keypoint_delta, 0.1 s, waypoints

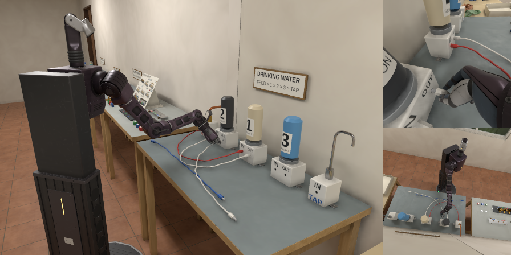R 148 585 1493, 46 74 49, 41 31 -86, 4, tips 13 28 105, 14 50 106, 6 38 52, -8 36 47, -18 35 43. Base. Camera 636, 0 32 95, 100 1 0

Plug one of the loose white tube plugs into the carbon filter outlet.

R515489510490514490485511498t506530486i505470484m500499501r499500500l501499501 B500499500
